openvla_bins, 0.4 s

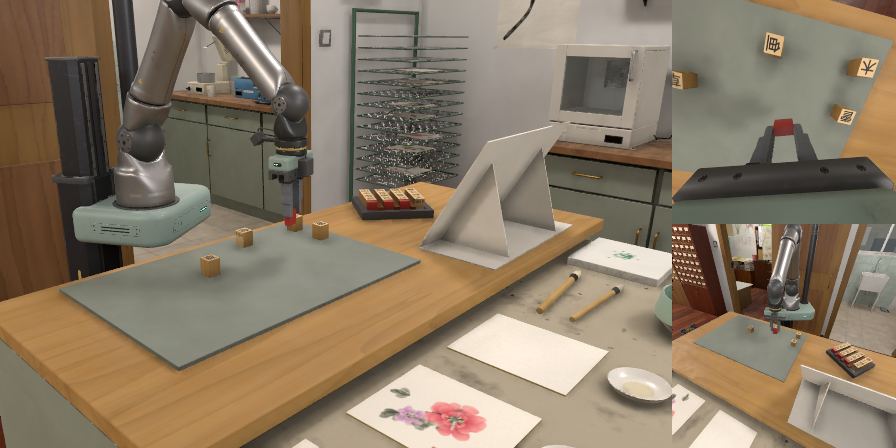R -94 -32 1280, -1 95 30, 43 -27 86, 27. Base. Camera 468, 1 -95 -30

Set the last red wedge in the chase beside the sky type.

189 111 183 129 173 142 1 128 128 128
